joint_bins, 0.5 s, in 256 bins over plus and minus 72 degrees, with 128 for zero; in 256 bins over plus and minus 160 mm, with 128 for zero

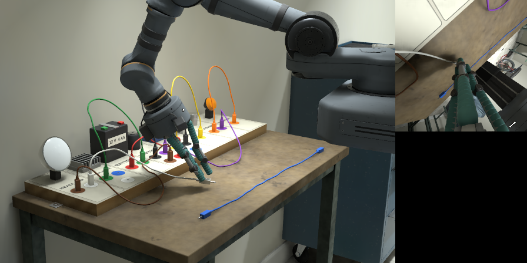R joints -22 10 62 94 -29 63 2, 462 61 42, -44 -27 -85, 11 -96 25, 14. Torso joints 875. Base. Camera -179 1340 585, 44 -85 -29, -89 -46 1

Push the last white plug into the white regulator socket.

137 127 102 133 151 140 68 1 128 128 128 128
